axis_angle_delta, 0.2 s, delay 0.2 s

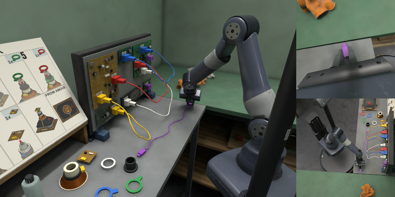R 543 8 17, 43 -39 -81, -67 -74 -1, 19. Camera -342 629 552, 84 -34 -44, -37 -93 0

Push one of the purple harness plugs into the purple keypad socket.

position: 0.3 -0.4 0.9; rotation: -0.02 0.02 1.00 2.5; gripper: 0.0
